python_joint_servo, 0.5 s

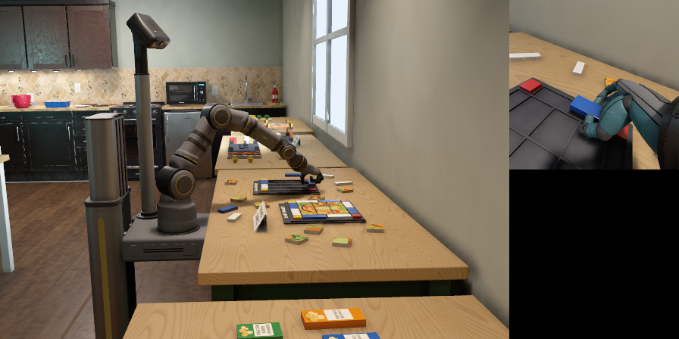R joints -37 31 -10 91 24 12 23, 557 321 26, 3 50 -87, 100 -5 0, 12, tips 14 22 90, 14 57 91, 5 37 56. Torso joints 453. Base. Camera 256 -1680 476, 4 98 -19, 100 -4 -1
arm.servo_j([-0.653, 0.548, -0.173, 1.594, 0.412, 0.213, 0.402])
arm.gripper.move(0.012)
arm.move_thumb(0.014, 0.022, 0.090)
arm.move_index(0.014, 0.057, 0.091)
arm.move_middle(0.005, 0.037, 0.056)
torso.move(0.453)
base.move(0.000, 0.000, 0.000)

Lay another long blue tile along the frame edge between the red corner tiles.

arm.servo_j([-0.624, 0.566, -0.138, 1.610, 0.422, 0.175, 0.379])
arm.gripper.move(0.000)
arm.move_thumb(0.014, 0.025, 0.089)
arm.move_index(0.015, 0.054, 0.090)
